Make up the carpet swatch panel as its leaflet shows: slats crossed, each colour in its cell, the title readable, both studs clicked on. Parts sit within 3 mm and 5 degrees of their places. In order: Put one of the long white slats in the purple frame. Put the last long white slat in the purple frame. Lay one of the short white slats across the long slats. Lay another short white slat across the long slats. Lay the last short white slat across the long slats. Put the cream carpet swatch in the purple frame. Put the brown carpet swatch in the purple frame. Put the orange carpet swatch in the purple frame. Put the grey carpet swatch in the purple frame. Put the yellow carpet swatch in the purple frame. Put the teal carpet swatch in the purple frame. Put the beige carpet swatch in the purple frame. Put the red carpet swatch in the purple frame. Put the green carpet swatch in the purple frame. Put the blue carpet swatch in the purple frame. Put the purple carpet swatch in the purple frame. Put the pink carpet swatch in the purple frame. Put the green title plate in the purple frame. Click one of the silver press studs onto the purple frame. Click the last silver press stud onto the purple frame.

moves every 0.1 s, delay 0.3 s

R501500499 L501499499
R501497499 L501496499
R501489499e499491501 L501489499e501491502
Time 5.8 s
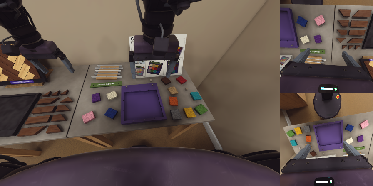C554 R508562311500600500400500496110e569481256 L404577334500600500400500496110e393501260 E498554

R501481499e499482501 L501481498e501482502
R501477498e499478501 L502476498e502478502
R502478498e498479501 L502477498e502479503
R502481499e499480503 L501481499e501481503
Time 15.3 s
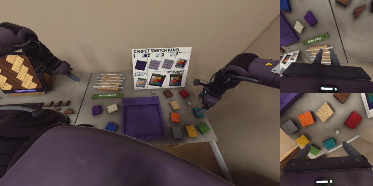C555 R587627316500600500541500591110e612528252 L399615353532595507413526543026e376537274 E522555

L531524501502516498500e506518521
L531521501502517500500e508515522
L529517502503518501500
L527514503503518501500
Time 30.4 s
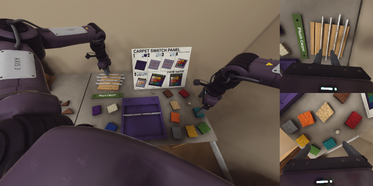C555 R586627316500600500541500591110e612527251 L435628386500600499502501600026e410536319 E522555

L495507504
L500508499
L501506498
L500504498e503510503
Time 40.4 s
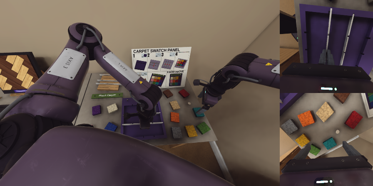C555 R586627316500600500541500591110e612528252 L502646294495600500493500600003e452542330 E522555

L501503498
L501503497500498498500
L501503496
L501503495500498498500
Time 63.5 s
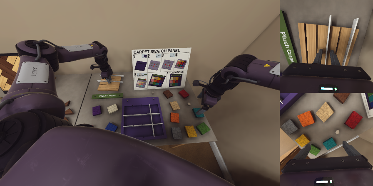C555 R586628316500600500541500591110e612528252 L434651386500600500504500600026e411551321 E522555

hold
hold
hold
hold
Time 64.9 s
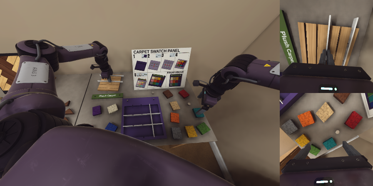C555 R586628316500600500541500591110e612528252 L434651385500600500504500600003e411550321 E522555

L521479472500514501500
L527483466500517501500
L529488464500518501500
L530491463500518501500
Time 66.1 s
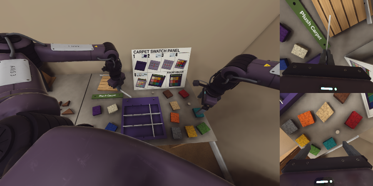C555 R586628316500600500541500591110e612528252 L463637351497600502561500579003e404543316 E522555

L530499462500518500500e526493513
L530500462500518500500
L531500462500518500500
L530500463501517500500
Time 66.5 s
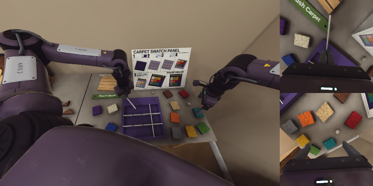C555 R586628316500600500541500591110e612528252 L476637335497600503581500559003e410542320 E522555

L530501463501517500500
L529503464500517500500
L527504466500516500500e542500508
L521505473500513500500
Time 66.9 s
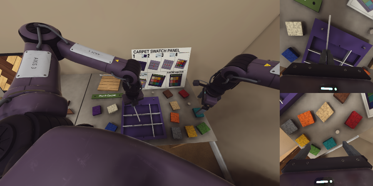C555 R586628316500600500541500591110e612528252 L489637318498600505594500535003e424540326 E522555

L514506481500509500500
L506507490500505499500
L501508497
L499508499
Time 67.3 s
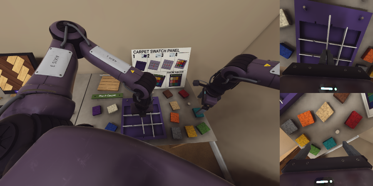C555 R586628316500600500541500591110e611528252 L501639304499600506599501512003e442541330 E522555

L499506499
L499504500
L499503500
hold
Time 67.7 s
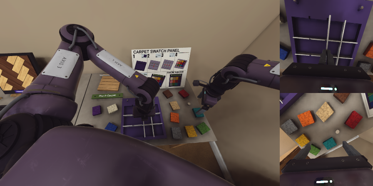C555 R586628316500600500541500591110e612528252 L503643302500600506600500507003e446543330 E522555

hold
hold
hold
hold
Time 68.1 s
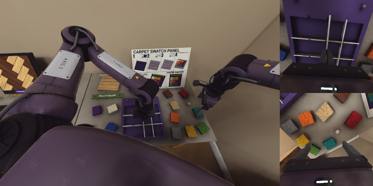C555 R586628316500600500541500591110e612528252 L503644302500600506600500507003e446544331 E522555

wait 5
L498501500
L498502501501500501500
L498503501
hold
L498501499
L497501499501501500500
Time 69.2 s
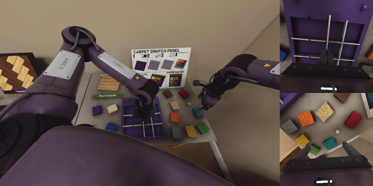C555 R586628316500600500541500591110e612528252 L502645302499600507600501507003e446544331 E522555

L496502499
L496502499
L496502499501502500500
L496502498
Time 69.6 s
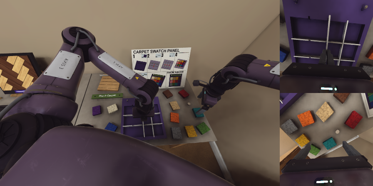C555 R586628316500600500541500591110e611528252 L502645302499600506600500507003e445545331 E522555

L498502498500501500500
L499503497498500500500
L499503496498499500500
L499502497498498500500
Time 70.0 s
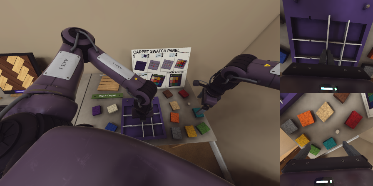C555 R586628316500600500541500591110e611528252 L501646302499600507600500506003e445545331 E522555

L500502497498499500500
hold
L501503497497501500500
hold
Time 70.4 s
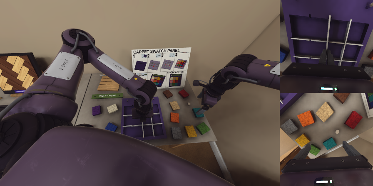C555 R586628316500600500541500591110e612528252 L501647302499600505600500508003e444546331 E522555

L502503498498502499500
L503503498498503499500
L504503498498503499500
L504502498499503499500
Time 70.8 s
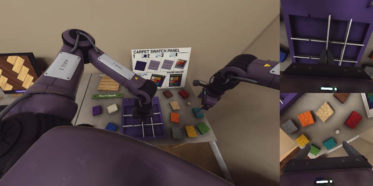C555 R586628316500600500541500591110e612528252 L501647302499600503600501507003e444546331 E522555

L503502498499502499500
L501503498499500499500
L500504498499499499500
L500505499500499499500
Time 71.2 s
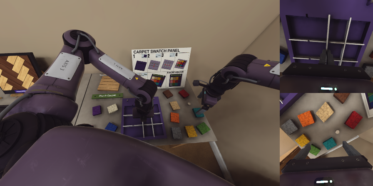C555 R586628316500600500541500591110e612528252 L502648302499600502600501505003e445547331 E522555

L499504499500499500500
L500504499
hold
L500501499
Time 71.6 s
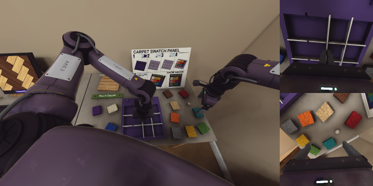C555 R586628316500600500541500591110e612528252 L502650302499600501600501507003e443548331 E522555

hold
hold
L500499499500500500500
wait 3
L500500499500500500514
L500500499500500500513
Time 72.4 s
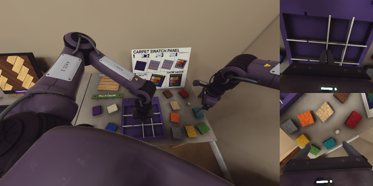C555 R586628316500600500541500591110e612528252 L502651302499600500600501507003e444549331 E522555

hold
hold
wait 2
L499496500
L498489500501499499500
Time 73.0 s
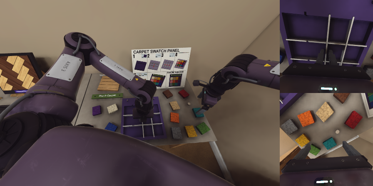C555 R586628316500600500541500591110e612528252 L502651302499600500600501507016e444549331 E522555

L495482505501496499500
L486478517500491500500
L477479529500486500510
L473483535500484500500
